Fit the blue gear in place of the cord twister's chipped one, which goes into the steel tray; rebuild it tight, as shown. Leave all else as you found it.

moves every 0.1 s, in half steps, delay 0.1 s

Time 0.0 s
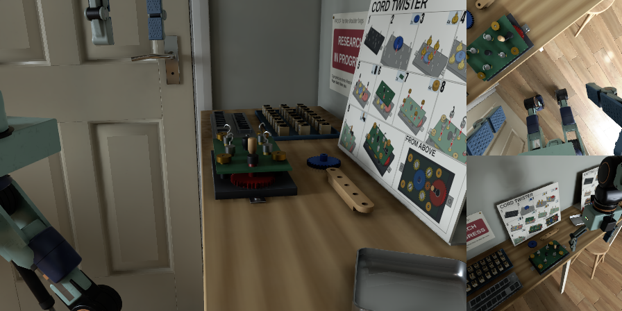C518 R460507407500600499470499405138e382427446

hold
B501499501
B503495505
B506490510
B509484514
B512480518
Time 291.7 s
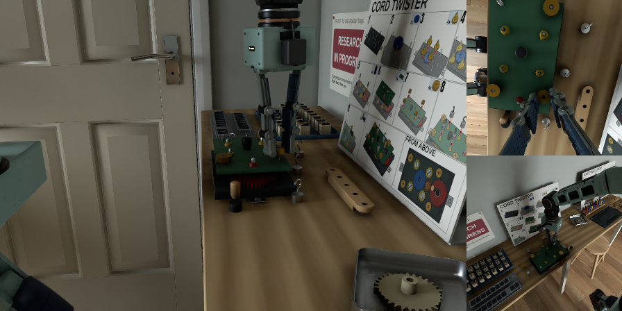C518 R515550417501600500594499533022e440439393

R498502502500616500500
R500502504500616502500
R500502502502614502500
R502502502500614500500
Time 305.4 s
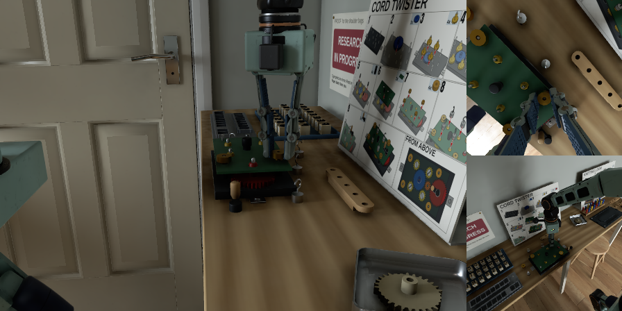C518 R515550418501600500581499441022e439438400

R498500498500612502500
R498500498500612502500
R498500498500612504500
R498500498500612504500
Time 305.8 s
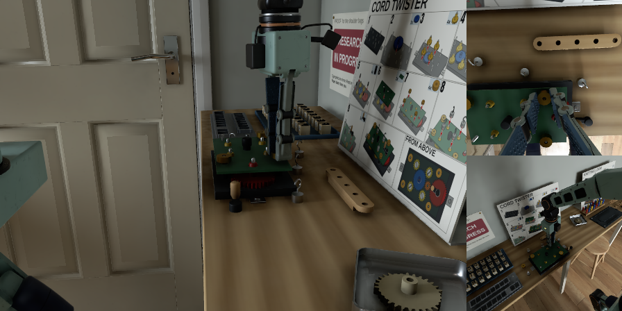C518 R515550418501600500519499402022e439438404

R498500498500612502500
R498500498498612502500
R498500498500612502500
R498500500500612502500
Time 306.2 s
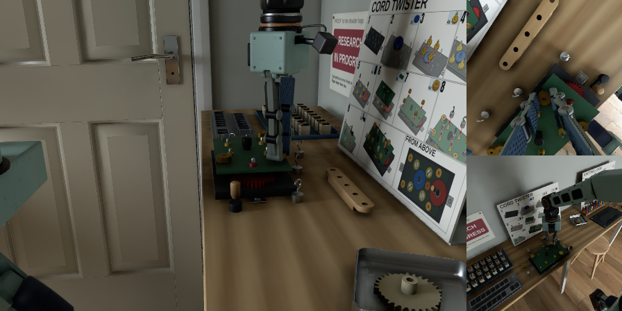C518 R515550417500600500440500420022e438438408

R498500500498614502500
R500500500498612502500
R500500500498610502500
R500500500500610502500
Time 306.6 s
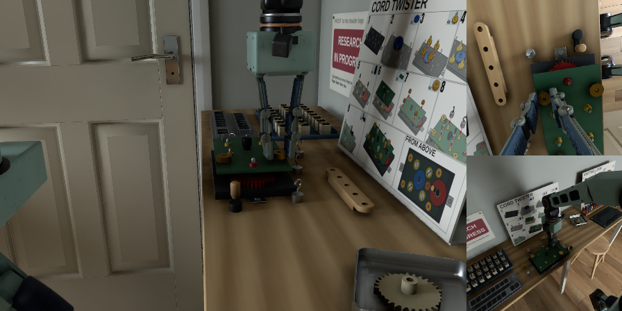C518 R515550417500600501400500493022e438439413

R500500500500610502500
R500500500500612502500
R502500500500612502500
R502500500500586502500
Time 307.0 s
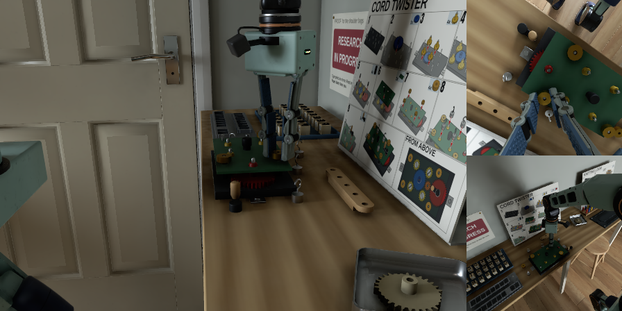C518 R515550417500600501429500570022e437439419

R502500500500540500500
R502500500500510500500
hold
hold
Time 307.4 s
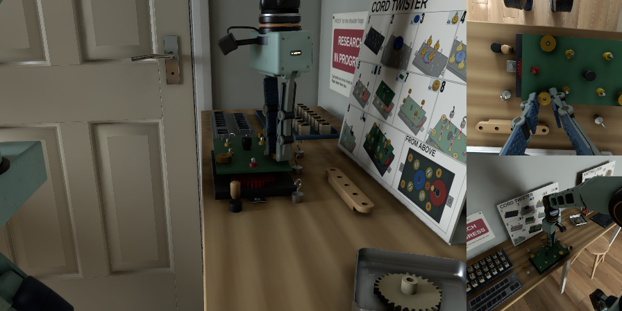C518 R515550418500600501461499592022e436440421

R502500498500498500512
hold
R500500500
R500500502500500500500
